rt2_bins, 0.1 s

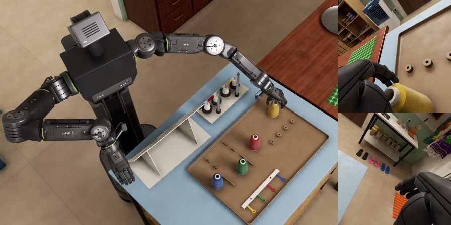R 534 -118 470, 0 0 -100, 100 0 0, 81, tips 13 -10 103, 18 89 104, 3 90 105, -11 90 102, -24 88 86. L 437 700 90, 0 0 -100, -71 -70 0, 56, tips 12 -5 105, 20 -74 106, 6 -73 105, -9 -34 56, -18 -33 50. Base. Camera 1179 -143 1763, -51 18 -84, 49 86 -11

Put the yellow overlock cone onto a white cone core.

0 128 128 128 128 128 128 0 128 128 128 128 128 128 128 128 128 128 128 128 128 128 128 128 128 128 128 128 128 101 128 128 128 128 128 128 128 128 128 128 128 128 128 128 128 128 128 128
